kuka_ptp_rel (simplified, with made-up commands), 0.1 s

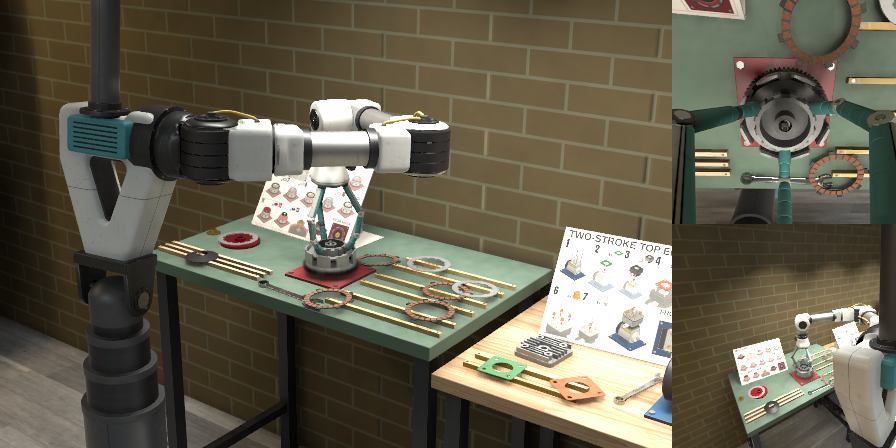R joints 93 54 -90 107 -93 88 1, 497 -199 68, 0 0 -100, -63 -78 0, 61, tips 0 -35 198, 32 20 199, -32 20 199. Torso joints 262. Camera -1306 -1213 827, 83 46 -32, 48 -88 -1

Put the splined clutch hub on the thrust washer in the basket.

PTP_REL {A1 -0.28, A2 -0.06, A3 -0.09, A4 -0.12, A5 -0.25, A6 -0.27, A7 -0.05}
GRIP(46.2)
